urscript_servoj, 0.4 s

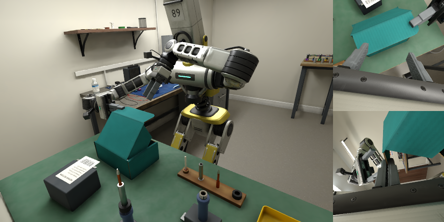R joints 52 48 -49 89 -28 71 10, 438 -100 179, -19 98 0, -1 0 -100, 2. L joints 110 26 -76 126 -100 90 66, 375 5 242, 57 -24 -78, -54 -83 -14, 81. Torso joints 309. Base. Camera 852 534 467, -68 -62 -39, -65 76 -6
servoj([0.8990, 0.8340, -0.8520, 1.5596, -0.4969, 1.2427, 0.1814]) # right
rq_move(251) # right
servoj([1.9281, 0.4575, -1.3348, 2.2023, -1.7387, 1.5656, 1.1516]) # left
rq_move(67) # left
set_torso([0.309])
set_base([0.000, 0.000, 0.0000])

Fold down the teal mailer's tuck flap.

servoj([0.8660, 0.8116, -0.8020, 1.5553, -0.6198, 1.2575, -0.2145]) # right
rq_move(255) # right
servoj([1.8487, 0.4209, -1.3122, 1.8986, -1.5401, 1.5205, 0.4847]) # left
set_torso([0.310])
